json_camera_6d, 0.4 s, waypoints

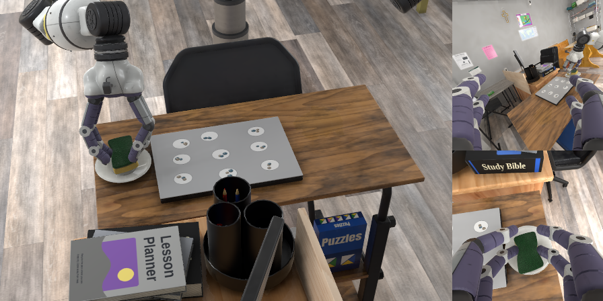R -271 4 1586, 5 97 23, -100 6 -2, 44, tips 29 -35 234, 29 35 234, -29 35 234, -29 -35 235. L 340 -508 1691, -39 67 -63, -83 3 55, 202, tips 29 117 235, 29 -117 234, -29 -117 234, -29 117 234. Camera 1841, -3 -75 -67
{"right": {"position": [-0.271, 0.004, 1.586], "rotation": [0.034, 0.229, -0.973, -0.998, 0.059, -0.021], "gripper": 0.044, "thumb": [0.029, -0.035, 0.234], "index": [0.029, 0.035, 0.234], "middle": [-0.029, 0.035, 0.234], "ring": [-0.029, -0.035, 0.235]}, "left": {"position": [0.340, -0.508, 1.691], "rotation": [-0.388, -0.741, -0.548, -0.834, 0.030, 0.550], "gripper": 0.202, "thumb": [0.029, 0.117, 0.235], "index": [0.029, -0.117, 0.234], "middle": [-0.029, -0.117, 0.234], "ring": [-0.029, 0.117, 0.234]}}

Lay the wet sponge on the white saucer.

{"right": {"position": [-0.270, 0.011, 1.593], "rotation": [0.035, 0.229, -0.973, -0.998, 0.058, -0.022], "gripper": 0.044, "thumb": [0.029, -0.035, 0.234], "index": [0.029, 0.035, 0.235], "middle": [-0.029, 0.030, 0.233], "ring": [-0.029, -0.028, 0.233]}, "left": {"position": [0.340, -0.508, 1.691], "rotation": [-0.388, -0.741, -0.548, -0.834, 0.030, 0.551], "gripper": 0.202, "thumb": [0.029, 0.117, 0.235], "index": [0.029, -0.117, 0.234], "middle": [-0.029, -0.117, 0.234], "ring": [-0.029, 0.117, 0.234]}}
